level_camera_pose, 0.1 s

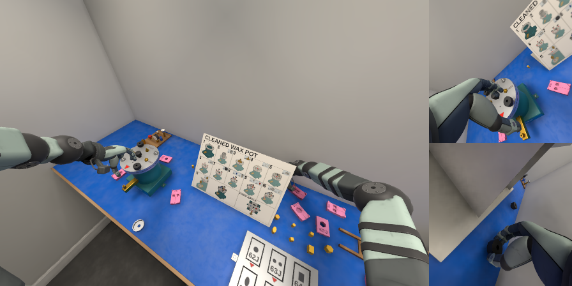R 307 683 459, 10 98 15, -84 1 54, 24, tips 13 21 104, 20 57 106, 5 57 105, -8 34 51. L -329 421 335, -1 100 0, -26 0 -97, 64, tips 12 -1 105, 20 -78 105, 5 -78 106, -9 -34 55. Base. Camera 1501, 0 67 74, 100 0 0
R577671365510598515416501554024t500500500i500500500m500500500r500500500 L418605334499600500474500403064t500500500i500500500m500500500r500500500 B500500500

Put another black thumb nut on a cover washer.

R577670365510598515416501554009t502518495i499490498m500492497r500500499 Lm500499500r500500499
